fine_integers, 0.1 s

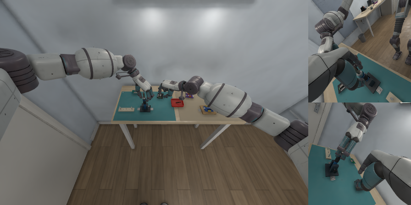R 744 -66 911, 22 26 -94, 60 72 35, 11, tips 21 36 153, 23 80 155, 9 54 93. L 704 70 914, -2 2 -100, 43 91 1, 33, tips 21 -31 153, 34 -85 154, 9 -85 155. Base. Head 0 49. Camera 193 0 1443, 66 0 -75, 0 -100 0
74371,-6607,91055,10118,28006,4990,1113,2105,3584,15339,2331,8045,15505,890,5429,9258,70421,7011,91406,-6794,-30450,-292,3302,2088,-3127,15281,3382,-8473,15415,935,-8465,15483,0,0,0,-11,8496

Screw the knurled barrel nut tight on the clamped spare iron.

74329,-6615,91009,10121,28010,4976,1130,2104,3594,15339,2250,8022,15509,888,5435,9208,70363,7029,91521,-632,-31279,-42,3291,2087,-3119,15284,3347,-8543,15431,934,-8507,15484,4,-4,-2,-20,8495
